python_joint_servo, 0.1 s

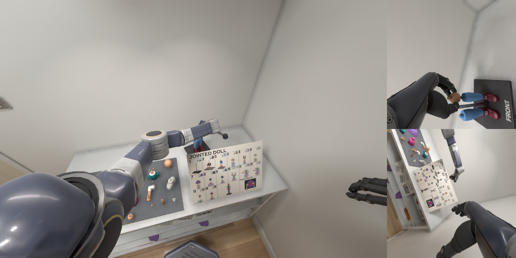R joints 91 65 -45 114 98 -101 -49, 358 -364 433, 30 -17 -94, 51 86 0, 96, tips 15 -12 123, 21 106 124, 4 106 125, -13 107 122, -28 104 102. L joints 9 67 -82 38 23 -63 42, 708 205 172, -2 47 -88, -100 -7 -2, 19, tips 15 -30 125, 24 -66 126, 6 -62 125, -10 -43 56, -22 -42 51. Torso joints 661. Base. Camera 111 28 788, 69 27 -68, 36 -93 0
right.servo_j([1.593, 1.141, -0.781, 1.986, 1.708, -1.757, -0.860])
right.gripper.move(0.096)
right.move_thumb(0.015, -0.012, 0.123)
right.move_index(0.021, 0.106, 0.124)
right.move_middle(0.004, 0.106, 0.125)
right.move_ring(-0.013, 0.107, 0.122)
right.move_little(-0.028, 0.104, 0.102)
left.servo_j([0.160, 1.175, -1.436, 0.658, 0.397, -1.099, 0.725])
left.gripper.move(0.019)
left.move_thumb(0.015, -0.030, 0.125)
left.move_index(0.024, -0.066, 0.126)
left.move_middle(0.006, -0.062, 0.125)
left.move_ring(-0.010, -0.043, 0.056)
left.move_little(-0.022, -0.042, 0.051)
torso.move(0.661)
base.move(0.000, 0.000, 0.000)

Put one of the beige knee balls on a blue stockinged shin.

right.servo_j([1.592, 1.142, -0.781, 1.986, 1.708, -1.757, -0.859])
left.servo_j([0.152, 1.167, -1.436, 0.637, 0.393, -1.082, 0.726])
left.gripper.move(0.004)
left.move_thumb(0.017, -0.043, 0.122)
left.move_index(0.023, -0.057, 0.124)
left.move_middle(0.006, -0.059, 0.124)
left.move_little(-0.021, -0.042, 0.051)
